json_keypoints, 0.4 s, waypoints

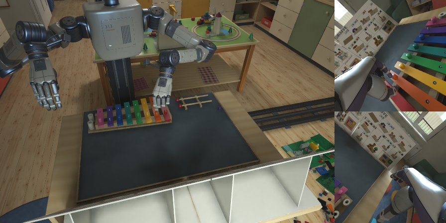R 533 -321 252, 0 0 -100, 100 0 0, 96, tips 15 -12 123, 21 106 124, 4 106 125, -13 107 122, -28 104 102. L 549 59 92, 8 -6 -100, -78 61 -9, 13, tips 15 -27 124, 15 -66 125, 6 -43 74, -10 -40 66, -22 -39 60. Base. Camera 1250 -183 720, -69 28 -66, 38 93 0
{"right": {"points": [532.7, -321.5, 372.4, 475.1, -321.5, 252.3, 591.1, -321.5, 252.6], "thumb": [15.0, -12.0, 123.1], "index": [21.1, 105.6, 124.2], "middle": [4.0, 106.3, 125.3], "ring": [-12.5, 106.7, 121.6], "little": [-28.1, 104.4, 102.2]}, "left": {"points": [540.3, 66.0, 211.9, 536.4, 69.5, 90.9, 562.3, 49.1, 94.0], "thumb": [15.1, -26.8, 124.1], "index": [14.8, -66.4, 124.7], "middle": [5.9, -43.3, 73.8], "ring": [-10.0, -40.4, 66.3], "little": [-21.5, -39.1, 59.6]}, "base": [0.0, 0.0, 0.000]}

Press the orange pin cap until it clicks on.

{"right": {"points": [535.6, -321.3, 371.5, 477.6, -321.4, 251.5, 593.6, -321.4, 251.5]}, "left": {"points": [542.2, 64.3, 208.3, 534.9, 70.3, 87.5, 560.7, 50.1, 89.4], "thumb": [15.2, -26.1, 124.1], "index": [14.7, -67.0, 125.5], "middle": [6.2, -43.2, 73.6], "ring": [-10.0, -40.6, 66.4], "little": [-21.0, -39.1, 59.0]}, "base": [0.0, 0.1, 0.000]}
